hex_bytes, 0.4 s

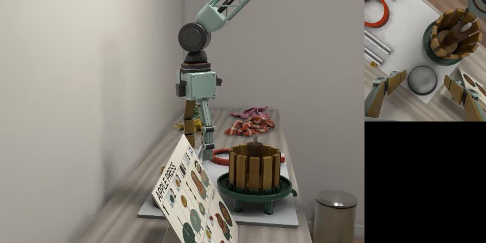R 46 381 1287, 3 100 0, 35 -1 -94, 130. Base. Camera 558, 0 22 97, 100 1 0

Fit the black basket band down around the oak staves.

5A37CEBC98057F580100B800800800
